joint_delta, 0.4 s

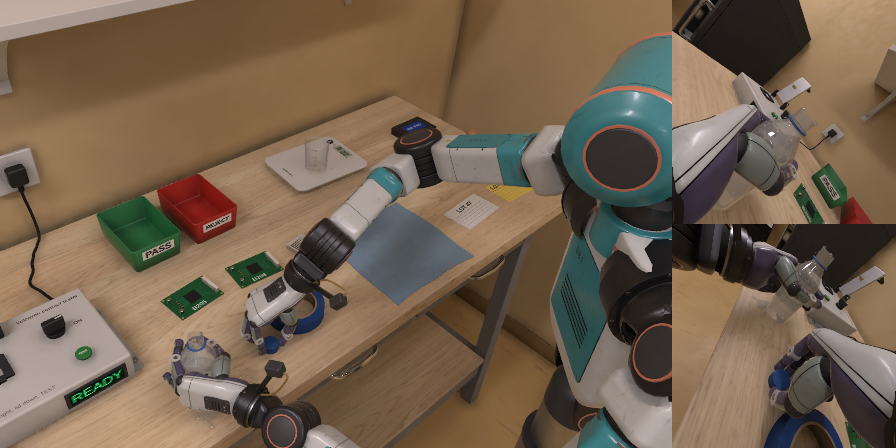R joints 58 43 -75 108 39 -62 46, 524 -84 15, 0 0 -100, 92 39 0, 22, tips 15 26 122, 24 63 123, 6 64 122, -8 29 71, -17 30 62. L joints 26 16 -36 85 -16 -8 132, 643 -9 86, 44 -90 -2, -90 -44 0, 11, tips 16 -30 119, 20 -63 122, 5 -49 120, -13 -56 119, -28 -91 103. Torso joints 469. Camera 418 619 866, 0 -78 -63, -100 -5 6

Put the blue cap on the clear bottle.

R540509504525541471496485t502516495i499493498m500494497r500498494l500500496 L500500500500500499500489t502478493i500511498m499503499r500502499l501502501
